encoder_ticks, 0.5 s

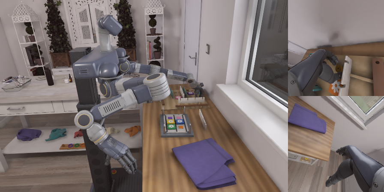R joints 46 101 101 111 -73 -105 -140, 140 -526 200, 0 0 -100, 96 -27 0, 96, tips 15 -12 123, 21 106 124, 4 106 125, -13 107 122, -28 104 102. L joints 31 71 -89 23 53 -44 48, 704 442 32, 0 0 -100, -78 -63 0, 31, tips 15 -25 124, 23 -71 125, 6 -71 125, -10 -40 66, -22 -39 60. Torso joints 580. Base. Camera 266 -1129 755, -2 92 -40, 100 0 -5
2577,3199,3196,3313,1214,854,454,96,15,-12,123,21,106,124,4,106,125,-13,107,122,-28,104,102,2396,2859,1038,2314,2653,1544,2597,31,15,-25,124,23,-71,125,6,-71,125,-10,-40,66,-22,-39,60,580,0,0,2048

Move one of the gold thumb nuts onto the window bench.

2577,3199,3196,3313,1214,854,454,96,15,-12,123,21,106,124,4,106,125,-13,107,122,-28,104,102,2382,2848,1043,2288,2653,1560,2591,32,15,-23,124,23,-71,126,6,-71,126,-10,-40,66,-20,-39,60,580,0,0,2048
